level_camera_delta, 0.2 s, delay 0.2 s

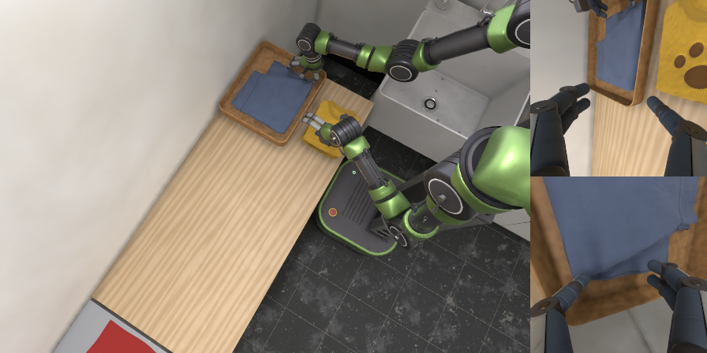R 145 1295 758, -29 95 11, -82 -31 48, 80, tips 0 -49 146, 12 48 147, -12 48 147. L 169 1182 479, -52 65 55, 58 74 -33, 80, tips 0 49 146, 12 -48 147, -12 -48 147. Base. Camera 1373, 0 97 24, 100 0 0

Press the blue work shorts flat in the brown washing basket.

R500507500500500500501t500500500i500500500m500500500 L500500500500500500501t500500500i500500500m500500500 B500500500
